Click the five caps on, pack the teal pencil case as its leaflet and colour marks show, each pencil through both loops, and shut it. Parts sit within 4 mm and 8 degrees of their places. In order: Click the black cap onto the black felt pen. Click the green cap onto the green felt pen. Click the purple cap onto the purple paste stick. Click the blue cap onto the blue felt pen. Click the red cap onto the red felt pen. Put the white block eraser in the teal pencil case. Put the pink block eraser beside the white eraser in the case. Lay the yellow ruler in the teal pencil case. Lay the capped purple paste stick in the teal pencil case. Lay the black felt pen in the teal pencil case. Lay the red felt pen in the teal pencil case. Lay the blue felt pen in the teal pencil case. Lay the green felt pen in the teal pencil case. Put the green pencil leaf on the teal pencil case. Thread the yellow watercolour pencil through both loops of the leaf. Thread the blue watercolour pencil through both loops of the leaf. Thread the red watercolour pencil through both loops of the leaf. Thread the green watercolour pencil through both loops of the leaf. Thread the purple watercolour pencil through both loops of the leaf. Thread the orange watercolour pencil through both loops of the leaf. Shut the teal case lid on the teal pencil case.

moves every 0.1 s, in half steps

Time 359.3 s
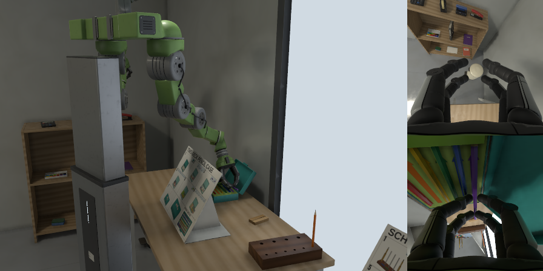C514 R538671667529584453593487533007t518489646i518512646m482507646r482490646e490580636 L384547791490567573590475535025t518521647i518480647m482480647r482520647e395569704

Ri500501500m500504500r500498500
Rm500506500r500498500
Rt500499500r500498500
Rr500498500
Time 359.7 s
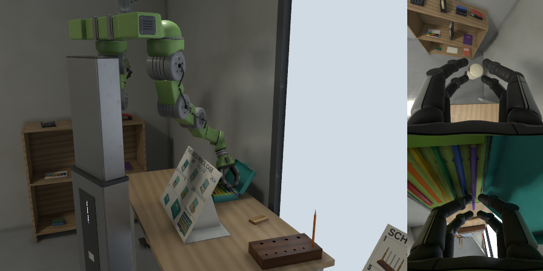C514 R538671667529584453593487533009t518488646i518513646m482511646r482489646e490580636 L384547791490567573590475535025t518521647i518480647m482480647r482520647e395569704

hold
hold
hold
hold
R507494477501500503500t500502500i500497500m500497500r500502500
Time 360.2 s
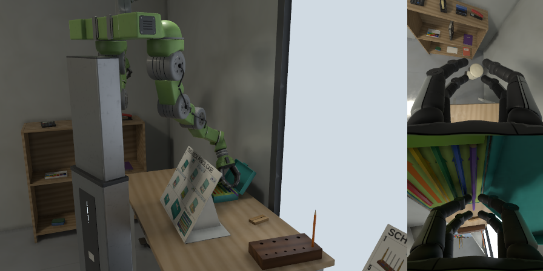C514 R538671667529584453593487533009t518487646i518513646m482513646r482487646e490580636 L384547791490567573590475535025t518521647i518480647m482480647r482520647e395569704

R515490454501500507500t500504500i500495500m500496500r500504500
R521492432501502512500m500496500
R526494426500502513500t500504500i500495500m500496500r500504500
R526498422500502513500t500503500i500495500m500496500r500504500
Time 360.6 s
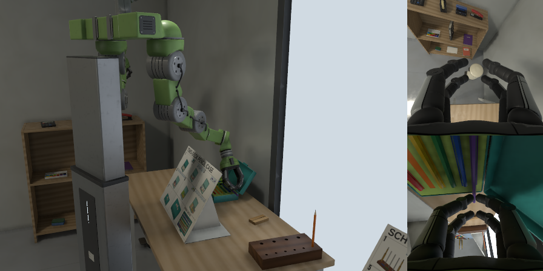C514 R542669656522586454594493532001t518492646i518508647m482509646r482491646e490582626 L384547791490567573590475535025t518521647i518480647m482480647r482520647e395569704

R524502425500502513500t500503500m500496500r500504500
R517512446500502509500t500500501i500498499m500499500r500501500
R509520471498502504500t500504498i500493496m500493497r500506497
R501516498t500504498i500493497m500494497r500505497
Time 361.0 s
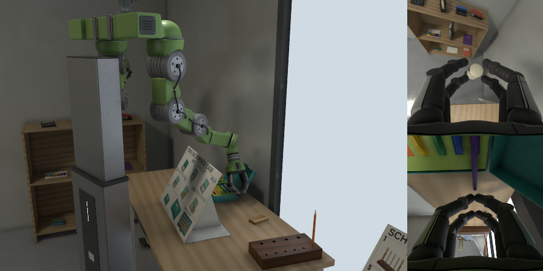C514 R545672645516587454595499531000t518493647i518506646m482506647r482493646e492584620 L384547791490567573590475535025t518521647i518480647m482480647r482520647e395569704

R496506514i500494498m500495498r500505498
R493500525m500495498
R492500527t500503499
R492498532502500501500t500506498i500491496m500490496r500510496
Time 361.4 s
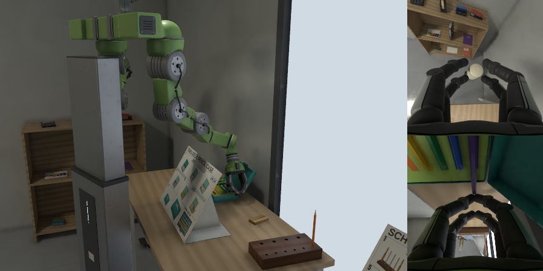C514 R544673650516587453595499531000t518493646i518505646m482506646r482493646e493583624 L384547791490567573590475535025t518521647i518480647m482480647r482520647e395569704

R490500531t500510496i500485493m500485493r500515493
R492498527
R492498521t500510495
R491498518
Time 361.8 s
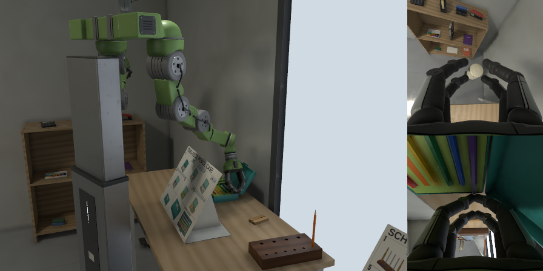C514 R543673656515587453595500531000t518494646i518505646m482505646r482494646e494581629 L384547791490567573590475535025t518521647i518480647m482480647r482520647e395569704

R493498519i500485492
R492500516
R495498515t500508496i500487493m500488494r500512494
R496498509i500489494m500489495r500511495
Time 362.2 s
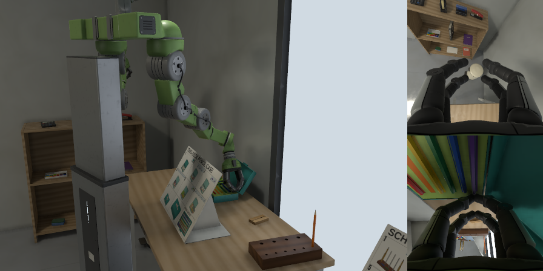C514 R541672660515587453595500531000t518494646i518505646m482505646r482494646e495580632 L384547791490567573590475535025t518521647i518480647m482480647r482520647e395569704

R499498502t500504498i500493497m500494497r500506497
R500488496e496504494
R501478494t500505498e494506489
R501482494t500506498i500491496m500492497r500508497e495504491
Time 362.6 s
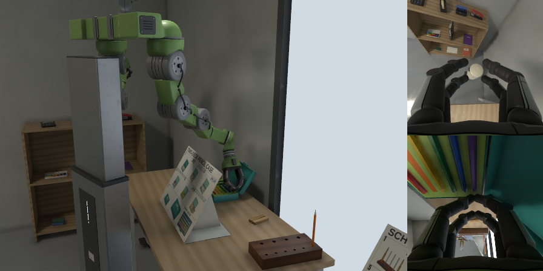C514 R541670660515587453595500531000t518493646i518505646m482506646r482494646e494580631 L384547791490567573590475535025t518521647i518480647m482480647r482520647e395569704

Rt500507497i500489495m500490496r500510496e500500500
Rt500508496i500488494m500489495r500511495
Rt500509496i500487494m500487494r500513494
Rt500510495i500485492m500486493r500514493
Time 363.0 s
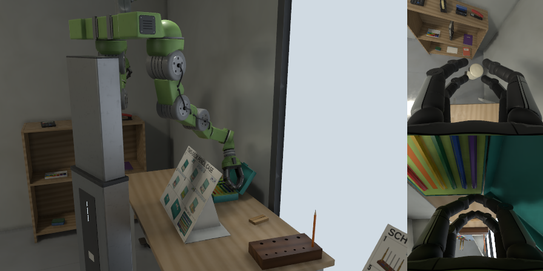C514 R541670660515587453595500531000t518494646i518505646m482505646r482494646e494581631 L384547791490567573590475535025t518521647i518480647m482480647r482520647e395569704

R499498497t500507497i500489495m500489495r500511495
Rt500502499i500496498m500496498r500504498
Rm500497498
R500496496i500496498r500503498
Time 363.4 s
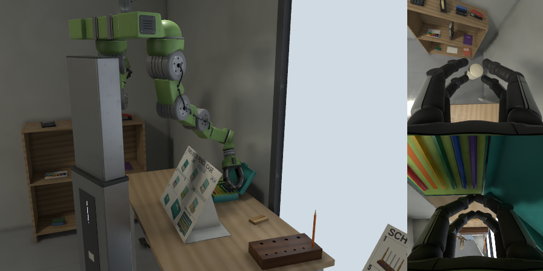C514 R541669660515587453595500531000t518493647i518505646m482506646r482494646e494581631 L384547791490567573590475535025t518521647i518480647m482480647r482520647e395569704

R502476492502502501500t500499499i500500499m500500499r500500499
R503456484505504503500t500493500i500508500m500507500r500493500
R506448463513512506500t500489500i500513501m500512501r500489501
R509452438522520510500i500512501m500511501r500490501
